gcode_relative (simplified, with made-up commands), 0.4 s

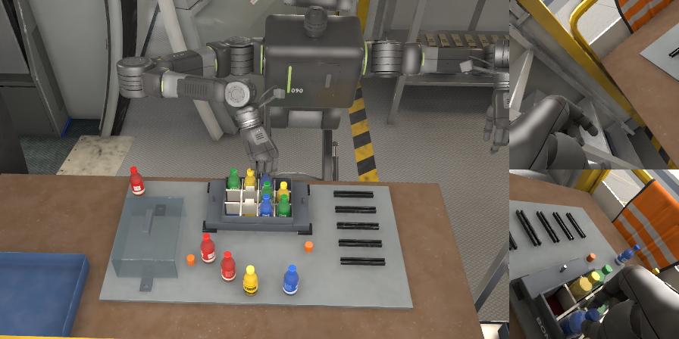R 425 -127 112, 5 3 -100, 87 49 6, 3, tips 15 34 125, 15 60 126, 7 45 63, -10 42 56, -22 42 51. L 401 432 212, 6 0 -100, -100 1 -6, 20, tips 15 -22 124, 15 -72 126, 7 -43 74, -10 -40 66, -21 -39 59. Base. Camera 1337 -132 1087, -69 -2 -73, -3 100 0

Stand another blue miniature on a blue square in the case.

T1 G91 G1 X0.5 Y0.0 Z3.9 A0.0 B-0.1 C0.6 S9.6
T1 M100 (thumb) 0.3 -6.7 -0.2
T1 M100 (index) -1.1 7.0 -0.2
T1 M100 (middle) 0.0 -0.5 2.1
T1 M100 (ring) 0.1 -0.1 1.6
T1 M100 (little) -0.2 -0.5 1.5
T2 G91 G1 X0.4 Y0.0 Z-0.1 A0.0 B0.0 C0.0 S20.3
